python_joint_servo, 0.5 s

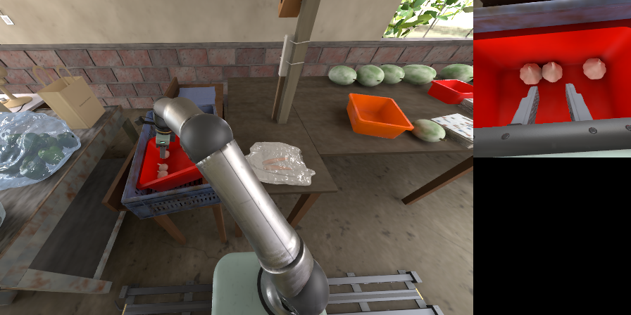R joints -45 42 -13 70 30 63 103, 524 458 144, -6 33 -94, 98 18 0, 37. Torso joints 529. Base. Camera 12 147 652, 67 -3 -74, -4 -100 0
arm.servo_j([-0.791, 0.733, -0.233, 1.225, 0.527, 1.096, 1.794])
arm.gripper.move(0.037)
torso.move(0.529)
base.move(0.000, 0.000, 0.000)

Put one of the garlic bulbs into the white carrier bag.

arm.servo_j([-0.806, 0.812, -0.209, 1.246, 0.550, 0.993, 1.779])
